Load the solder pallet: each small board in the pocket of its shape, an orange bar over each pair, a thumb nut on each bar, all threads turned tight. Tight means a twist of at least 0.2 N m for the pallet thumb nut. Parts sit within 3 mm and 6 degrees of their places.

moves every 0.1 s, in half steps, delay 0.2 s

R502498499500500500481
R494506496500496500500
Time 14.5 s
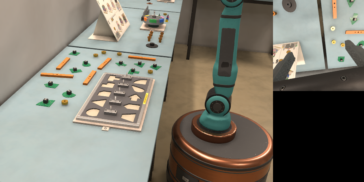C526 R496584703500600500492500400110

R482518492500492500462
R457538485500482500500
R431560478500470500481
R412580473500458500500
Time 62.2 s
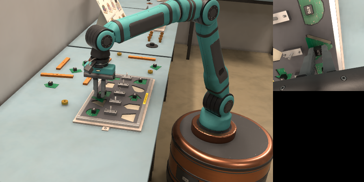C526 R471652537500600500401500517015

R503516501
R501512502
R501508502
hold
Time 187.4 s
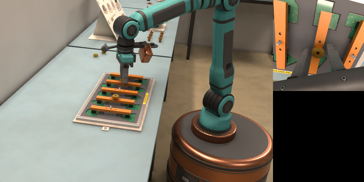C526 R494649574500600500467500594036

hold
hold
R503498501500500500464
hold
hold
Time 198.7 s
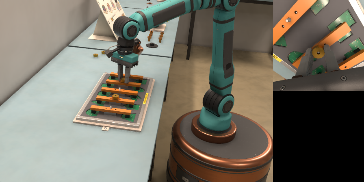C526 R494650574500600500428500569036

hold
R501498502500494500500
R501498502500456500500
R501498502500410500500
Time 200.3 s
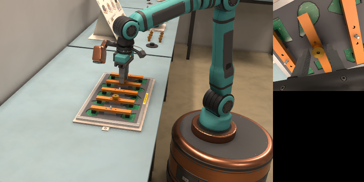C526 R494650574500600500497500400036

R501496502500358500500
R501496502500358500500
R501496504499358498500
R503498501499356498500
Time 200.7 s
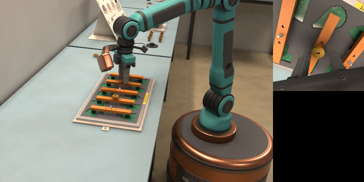C526 R494649574500600501571501429036

R503498501499356498500
R503498501500358500500
R503496501500358500500
R501496502500358500500
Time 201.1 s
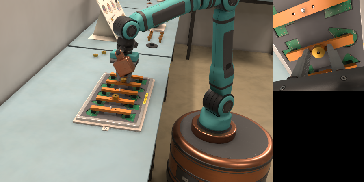C526 R494650574500600500600500494036

R501496502499358498500
R501498502499358498500
R503498501499358498500
R503498501500364500500
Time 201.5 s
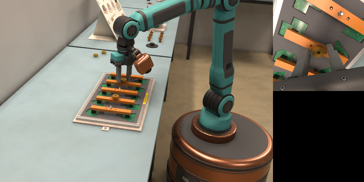C526 R493649574500600500573500569036

R503496501500402500500
hold
hold
R501498502500496500500
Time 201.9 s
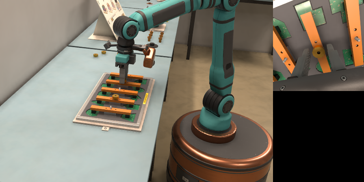C526 R494649574500600500519500598036

hold
hold
hold
R503496503500500500464
hold
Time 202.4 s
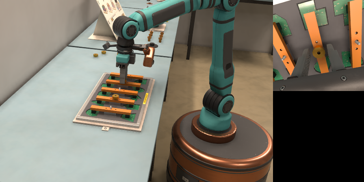C526 R493650574500600500518500598036

hold
R503498501
R503498501500524500500
R503498501500568500500
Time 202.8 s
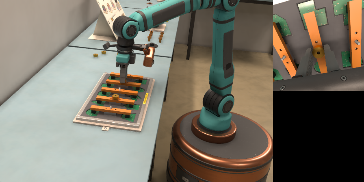C526 R494649574500600500518500598024

R503498501500610500500
R503498501500632500500
R501498502500640500500
R501498502500642500500
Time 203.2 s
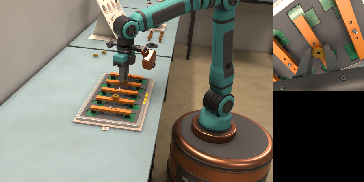C526 R494650574500600500570500572024

R501498502500642500500
R501498502500642500500
R501498504501642502500
R503498503501644502500
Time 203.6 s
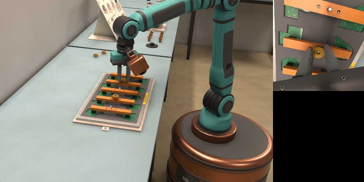C526 R494650574500600500600500508024

R503498503500644500500
R503498503500644500500
R503498503500642500500
R503498503500642500500
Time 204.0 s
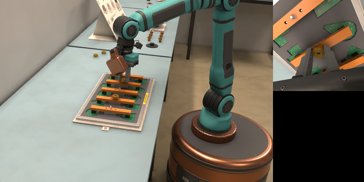C526 R494650574500600500566500425024

R503498503500642500500
R503498503500642500500
R503498503502642499500
R503498503502644499500
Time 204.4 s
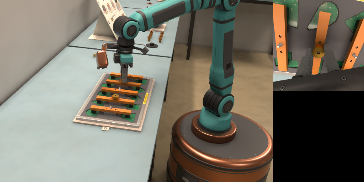C526 R494650574500600500501500400024

R503498503502644499500
R503498503502644499500
R503498503502642499500
R503498503502642499500
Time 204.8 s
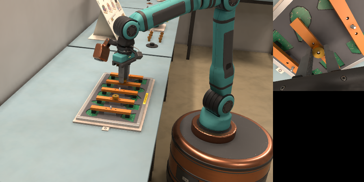C526 R494650574500600500427500431024

R503498503500642500500
R503498503500642500500
R503498503500618500500
R503498503502576499500
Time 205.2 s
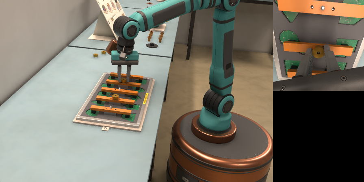C526 R494650574499600500400499506025

hold
hold
hold
hold
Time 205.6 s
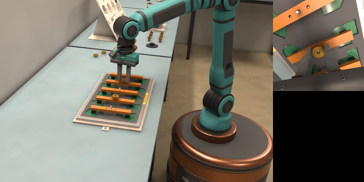C526 R494650574500600501407499537025

R503498501498502501515
hold
hold
R503496501500500500500
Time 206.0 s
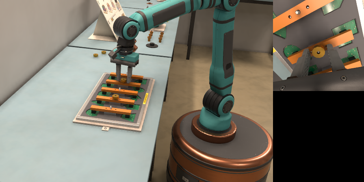C526 R494650574500600500407500538040

R503494501
R501480502
R501464508500496500500
R500448537500486500500
R498444570500474500500
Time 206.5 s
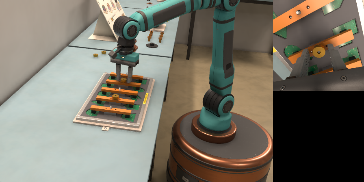C526 R494648574500600500407500538040

R496460603500454500500
R494482623500438500500
R494500634500420500500
R492508637500410500500
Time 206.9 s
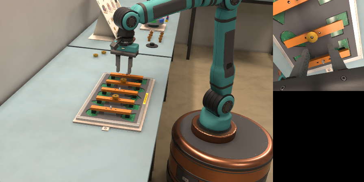C526 R493641585500600500402500521040

R495510638500404500500
R495512638500402500500
R493512639501402502500
R493512639501400502500
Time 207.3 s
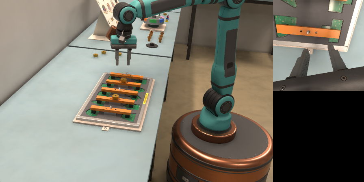C526 R491643607500600500404500471040

R493512639501400502500
R495512638503400501500
R495512638503402501500
R493510639501402502500
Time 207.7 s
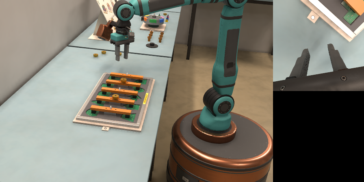C526 R489645630500600499435500424040

R493512639500402500500
R493512639500400500500
R495512638502402499500
R494512634503404501500
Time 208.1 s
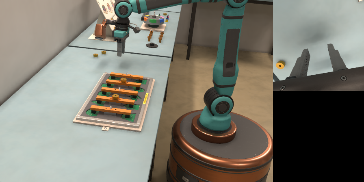C526 R488647656500600499493499400040

R494516625503414501500
R495520612500426500500
R497522583500446500500
R498522555500464500500
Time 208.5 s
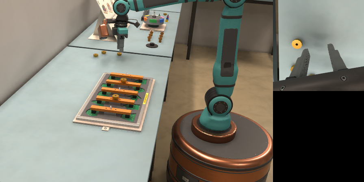C526 R486650677500600500543500410040

R500516526503480501500
hold
R501502504
R503498501500500500500
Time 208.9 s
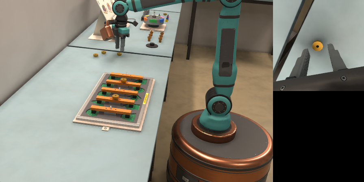C526 R486653684500600500557500418040

hold
R502498499
R501504497
R499514498
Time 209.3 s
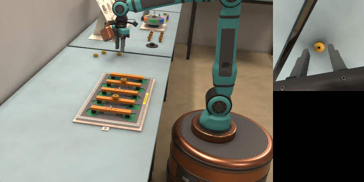C526 R486654684500600500557500418040

R499522496500502500500
R501526497
R501524497
R502518499
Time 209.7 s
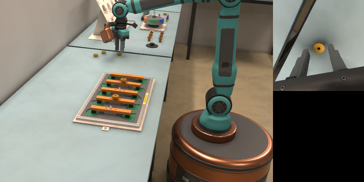C526 R485658683500600500557500418040

R502512499
R502506499
R502502499500500500460
R502500499
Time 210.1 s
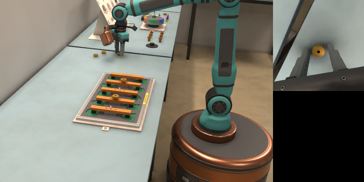C526 R485660683500600500556500417040

hold
hold
R502492499
R501478497500498500500
R503460481500490500500
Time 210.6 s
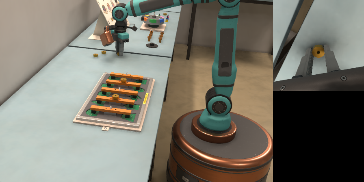C526 R485660683500600500556500417024

R507446454500478500500
R512446422500456500500
R515458397500432500500
R516470384500410500500
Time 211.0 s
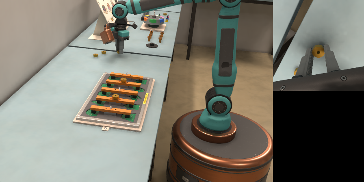C526 R486654679500600500562500422024

R515478377498394501500
R516480375498386501500
R516482373497382499500
R516482373499380498500
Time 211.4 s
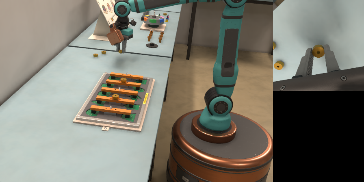C526 R489649658500600501595501470024

R516482373499380498500
R516482375499380498500
R516482375497380499500
R516482375497380499500
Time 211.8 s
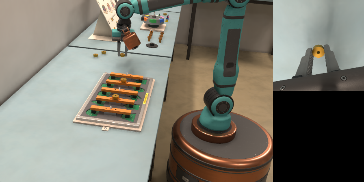C526 R491646637500600501593500537024

R516482373498380501500
R516482373500380500500
R516482375500380500500
R515486382499386498500
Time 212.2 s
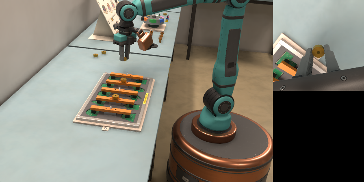C526 R494644619500600500555500584024

R515492393499398498500
R511500414497418499500
R508510439498442501500
R505512465498464501500
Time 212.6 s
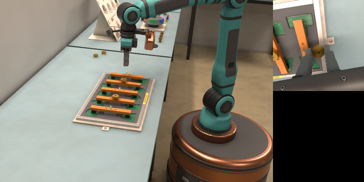C526 R496642599500600501494499600024

R505508485
hold
hold
hold
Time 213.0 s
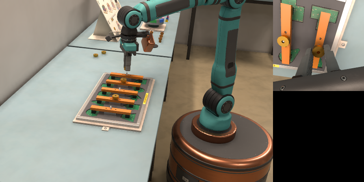C526 R497644593500600500473500596024

R503500503
R504504505
R504510505
R503512503
R503512501
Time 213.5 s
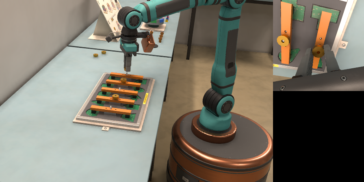C526 R497645593500600500473500596024

R503512501
R503510501
R503510501
R503506501
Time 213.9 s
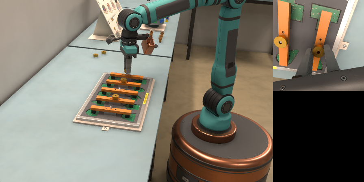C526 R497647593500600500473500596024

R501506502500508500500
R503502501500546500500
R503502501500590500500
R503502501500624500500
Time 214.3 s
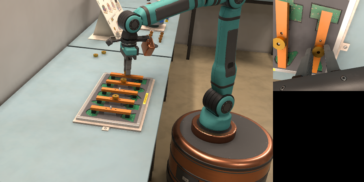C526 R497649593500600500476500597024

R503502501500640500500
R503502501500644500500
R503502501500646500500
R503502501500646500500
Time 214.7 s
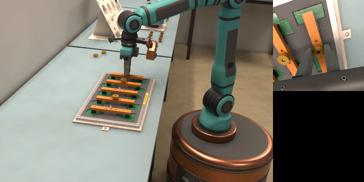C526 R497649593500600500542500591024

R503502501500646500500
R501502502500646500500
R501502502500644500500
R501502502500644500500
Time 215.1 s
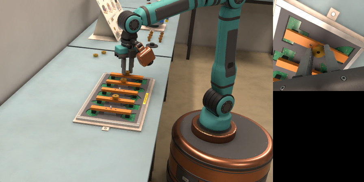C526 R497649593500600500595500530024

R501502502500646500500
R501502502501646502500
R501502502501646502500
R501502502501646502500
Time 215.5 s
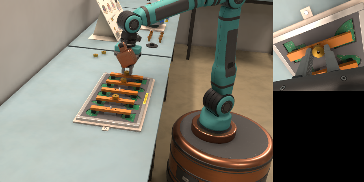C526 R497649593500600500581500442024

R501502502501646502500
R501502502501646502500
R501502502500646500500
R501502502500646500500
